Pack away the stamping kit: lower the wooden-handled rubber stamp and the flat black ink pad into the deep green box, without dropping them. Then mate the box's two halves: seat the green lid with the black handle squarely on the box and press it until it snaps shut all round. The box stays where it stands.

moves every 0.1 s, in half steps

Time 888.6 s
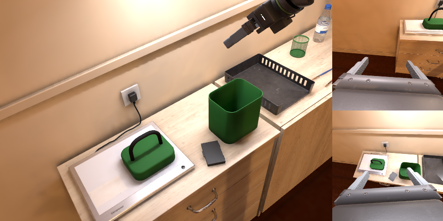C543 R535592413448573544568505573110e623556432 L453696257441550563577512563110e556676204

R504498500 L503498499
R503500497
R498506490494496499500
R490516478484492497500
R483526466475488497500
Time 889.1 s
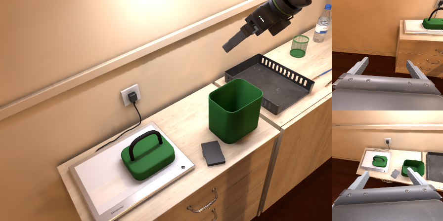C543 R533595410447577535565510575110e622556432 L453696256441550563577512563110e556676204

R477532450464484497500
R471532434453480498500
R468528421443478500500
R464520411433480502500
R459504408423482504500e469540525
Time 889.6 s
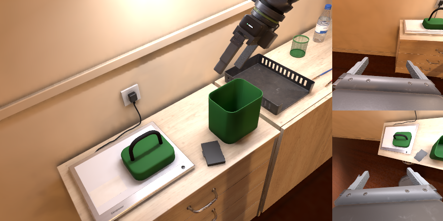C543 R523602390446582482552549570110e615563439 L453696257441550563577512563110e556676204

R454482413417488508500e466554531
R447462425409496511500e469564530
R439444452404506513500e471568529
R428434489403518515500e475576526
R418434530403530515500e481584522
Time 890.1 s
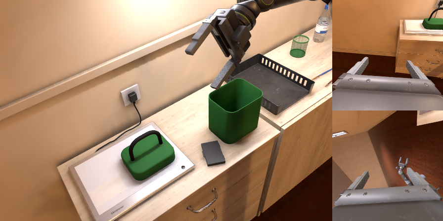C543 R505590378434532432543590502110e607580446 L453696257441550563577512563110e556676204

R413446574405542511500
R415470617410554505500
R421504651415562498500
R436542673422566493500
R456580682430568485500
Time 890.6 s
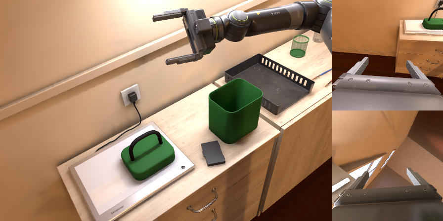C543 R483591416405488471518556419110e606603449 L453696257441550563577512563110e556676204

R480612678438568478500
R503634665445564472500
R525644642452558471500
R539642615459552470500
R547632588465544471500
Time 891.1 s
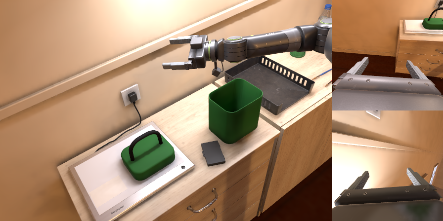C543 R486629455404514526475513404110e611620447 L453696257441550563577512563110e557676204

R547612561472534474500
R542588543480526477500
R532558526487518485500
R519528511493510492500
R508508502
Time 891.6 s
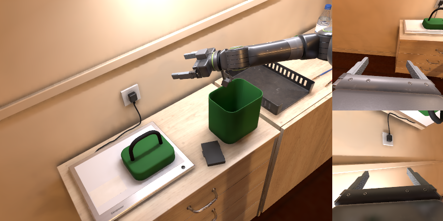C543 R494647464414532540459504409110e614625445 L453696257441550563577512563110e556676204

hold
hold
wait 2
R503496497
R506494496
R507494494
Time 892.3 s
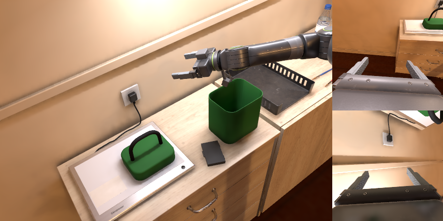C543 R494646464414532540460504409110e614625445 L453696257441550563577512563110e556676204

R504494495
hold
hold
R506504501493502497460
R510510507485504493460
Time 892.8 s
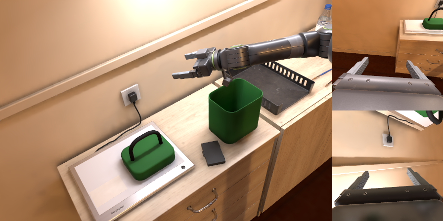C543 R494647464415535539459501409109e614624445 L453696257441550563577512563110e556676204

R516516514478506490460
R519520520473510487463
R519522520471510487500
R520522518471512487500
R522524519471512487500
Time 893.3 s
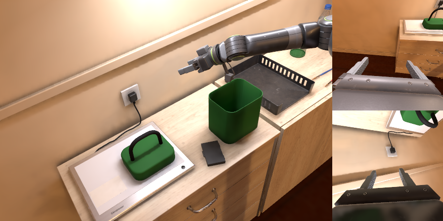C543 R499654470424554535449483415066e614617447 L453696257441550563577512563110e556676204

R524522520471512487500
R524522520471514487500
R525522518470514488500
R527522519471512487500
R527520519471512487500
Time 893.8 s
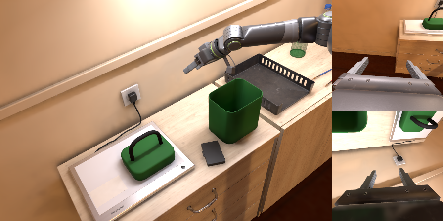C543 R505660476435572526437469429066e612614447 L453696257441550563577512563110e556676204

R527520519471514487500
R529520518471514487500
R529518518471512487500
R531520519471512487500
R531520519472514485500
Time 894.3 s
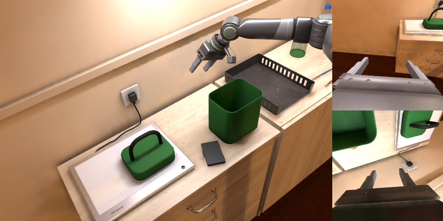C543 R512667482448584511424460448066e609616448 L453696257441550563577512563110e556676204

R531520519470514484500
R532518517471512487500
R534518518471512487500
R535516519472512485500
R536518517472512485500
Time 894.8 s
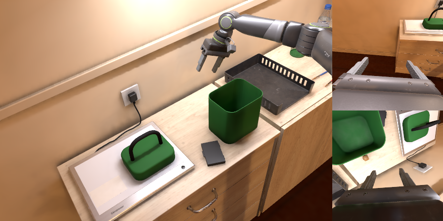C543 R521672488460591491414459469066e601622447 L453696257441550563577512563110e556676204

R536518517472512485500
R537516515472514485500
R540514514474514484500
R540514514476514485500
R531512510479512488500
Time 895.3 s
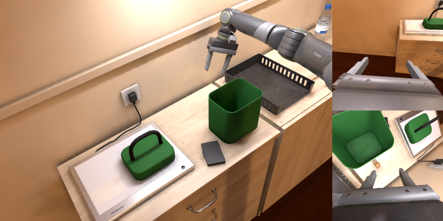C543 R531677493470591472406466491066e588625446 L453696257441550563577512563110e556676204

R522508504484508491500
R514504498
R508498497499502497500
hold
R503496497
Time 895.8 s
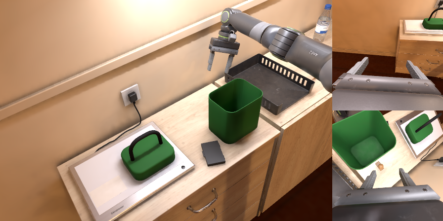C543 R533678493473590467405469495066e581623446 L453696257441550563577512563110e557676204

hold
R500500496
R502506496e496508498 Le494506499
R503512495e498516499 L501498498e493512497
R503516495e498520499 Le492516494
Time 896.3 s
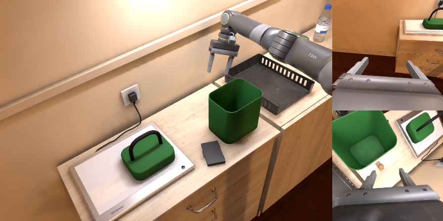C543 R532681493473591468405469495066e581625446 L453696257441550563577512563110e556678204

R503518497e496524500 Le491516491
R503524497e494528499 Le490520489
R502528496e494532499 Le488522488
R502534496e496536500 Le486524487
R503536495e496540498 Le485526484
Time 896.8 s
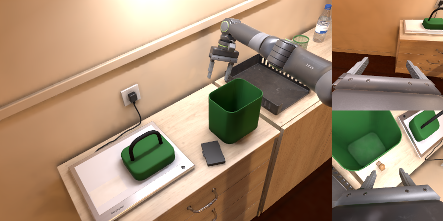C543 R533689494473591468405469495066e581633446 L453696257441550563577512563110e554683200

R503538495e496542498 Le485526484
R502538496e494540499 Le483524484
R503538497e494540499 Le483524485
R502538496e494542499 Le483524485
R502538496e496542500 Le483524485
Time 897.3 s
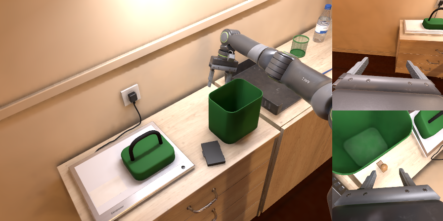C543 R533701493473591468405469495066e581645446 L453696257441550563577512563110e550690195

R502536496e496542498 Le481522484
R503534497e496538498 Le482520487
R503530497e496534498 Le483518490
R502526496e496530498 Le486516491
R503522495e496526498 Le487514494
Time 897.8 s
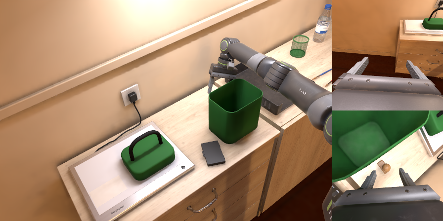C543 R533710493472591468405469495066e581655446 L453696257441550563577512563110e547695191

R503518495e496520498 L502500496e490510498
R502514496e494514499 Le492510498
R502508496e494510499
hold
hold
hold
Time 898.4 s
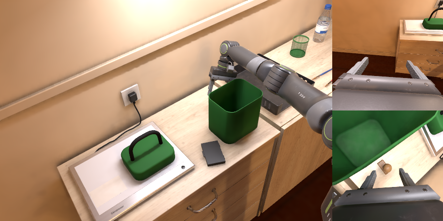C543 R533713493473591468405469495066e581658446 L453696257441550563577512563110e545696189

hold
R499512493
R494524489
R491532485
R491534485502500501500
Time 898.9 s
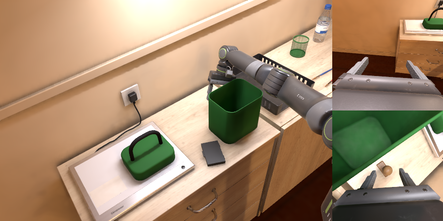C543 R531718492473591468405469495066e581661445 L453696257441550563577512563110e545696189

R495528487
R498518490
R497508492
hold
R502498496
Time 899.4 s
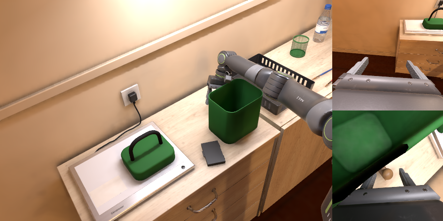C543 R530723490472591468405469495066e581664444 L453696257441550563577512563110e545696189

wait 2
R502498496500500500460
R502498496500500500460
R502496496500498500460
hold
R502498496500500500460
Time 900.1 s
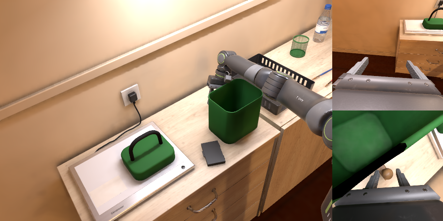C543 R530723490473591468405469494040e580664444 L453696257441550563577512563110e545696189

R503498497500502500460
hold
hold
R502498496
hold
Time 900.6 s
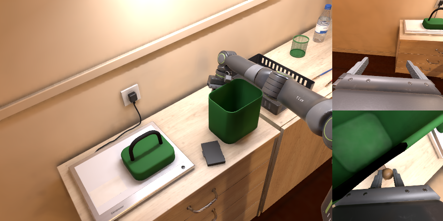C543 R530723490473591468405469495029e580664444 L453696257441550563577512563110e545696189

hold
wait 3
R503500495
hold
R502500496
hold
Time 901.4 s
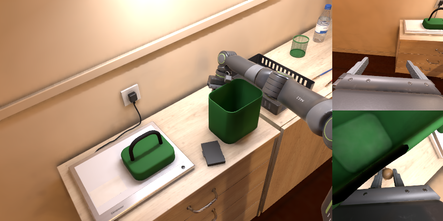C543 R530723490472591468405469495029e580664444 L453696257441550563577512563110e545696189

hold
R502478496
R499454497502498501500
R496430505505492504500
R490414507507488510500
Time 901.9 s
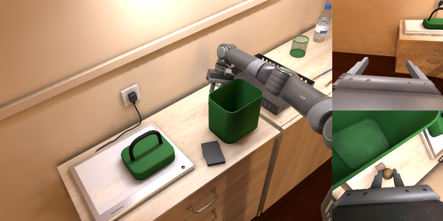C543 R529712491472591469406467491029e583661446 L453696257441550563577512563110e545696189

R485404504508486510500 L502500496
R482400501510484511500
R484398492508486512500
R488398483504490511500
R493398477502492510500
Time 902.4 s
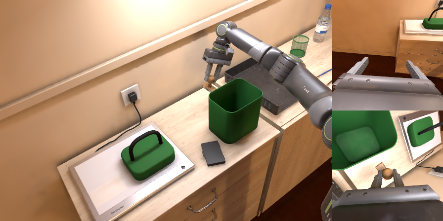C543 R524685490466590471411459477029e586650448 L453696257441550563577512563110e545696189

R496400470501494507500
R501402461499494506500
R507406452497494503500
R512410446496494500500
R514414440494494499500
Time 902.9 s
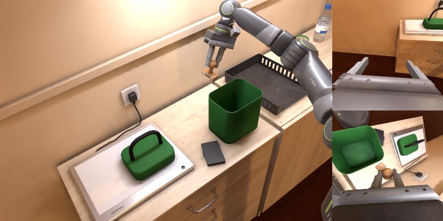C543 R525659479466588468414457473029e594638450 L453696257441550563577512563110e545696189

R518416438492494498500
R521418435490494498500
R522420433491494496500
R521424435493494497500
R518438447494496499500
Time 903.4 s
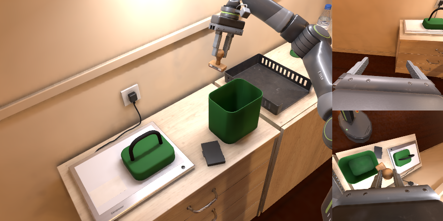C543 R529638462470587460414457471029e600625449 L453696257441550563577512563110e545696189

R514456460494498499500
R510478478
hold
R503500497
hold
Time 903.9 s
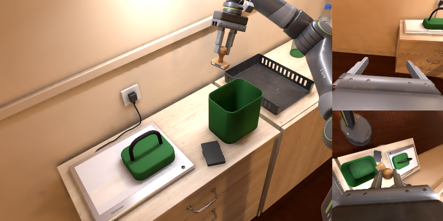C543 R530634459471586458414457472029e602622448 L453696257441550563577512563110e545696189

hold
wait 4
R504500495
R504504495e495512502
R504510495e493518501
R504514495e493524501 L501496498e488508497
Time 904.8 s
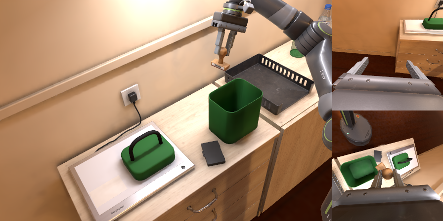C543 R530636458471586458414457472029e602623448 L453696257441550563577512563110e545697189

R504520495e493528501 Le487508494
R503524497e495532502 Le485510493
R503528497e495536502 Le484512491
R504532495e495540502 Le483514490
R504536495e495544502 Le481514489
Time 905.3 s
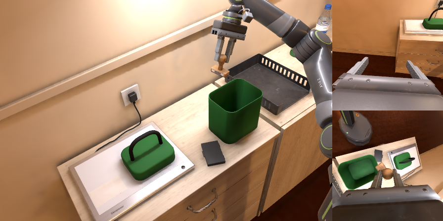C543 R530643458471586458414457472029e602631448 L453696257441550563577512563110e541700186

R504538495e495546502 Le481514489
R504540495e495548502 Le481514489
R506542496e495548502 Le480514491
R505542498e495548502 Le480514491
R503540497e493548501 Le482514492
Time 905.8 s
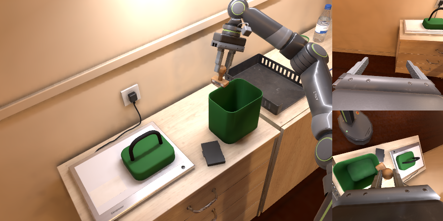C543 R530655459471586458414457472029e602642448 L453696257441550563577512563110e536703182

R504538495e493546501 Le481514493
R504536495e495544502 Le483514494
R504534495e495540502 Le484514497
R503530497e495536502 Le486512498
R503526497e495532502 L503500497e489512499
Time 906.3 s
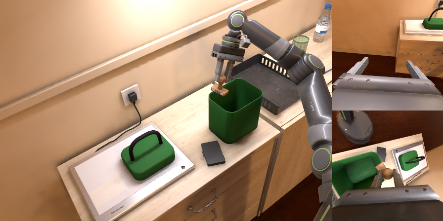C543 R530665458471586458414457472029e602653448 L453696257441550563577512563110e532706180

R503522497e495528502 Le491512500
R504518495e495522502
R504510495e495516502 L501500498
R503504497
hold
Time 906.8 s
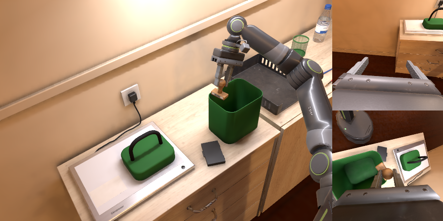C543 R530669458471586458414457472029e602657448 L453696257441550563577512563110e531707179

hold
hold
R509520500500496496500
R515542500499492488500
R523560497497490483500
R530568492496488480500
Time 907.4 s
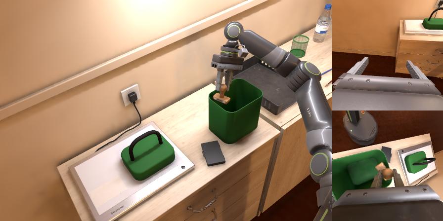C543 R533677459479587456413463468029e601660449 L453696257441550563577512563110e531707179

R534568483493486481500
R533568480494486484500
R527570484497490488500
R520572490500494491500
R512572492
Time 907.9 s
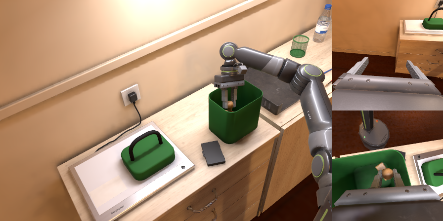C543 R540697455496587451412474460029e605663449 L453696257441550563577512563110e531707179

R505572494501500503500
R503568493500504504500
R503560493499506506500
R501552494496506509500
R499542493496506509500
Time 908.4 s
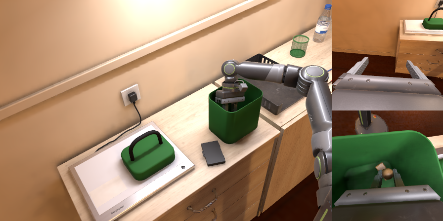C543 R540716454491586449412469464029e610665448 L453696257441550563577512563110e531707179

R497532492496506509500
R497522492497506507500
R499510493498504504500
R502502496499502502500
hold
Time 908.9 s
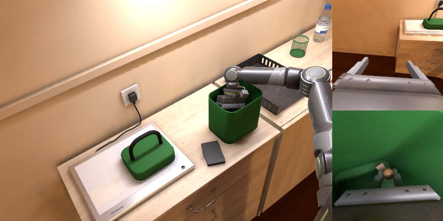C543 R539721453484584448412464468029e612666448 L453696257441550563577512563110e531707179

hold
R503500497500500500519
hold
hold
hold
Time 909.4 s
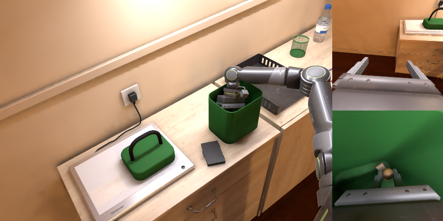C543 R539721453484584448412464468031e612665448 L453696257441550563577512563110e531707179

hold
R503498499
R504488500502498496500
R510472502503494493500
R511450505507492490500
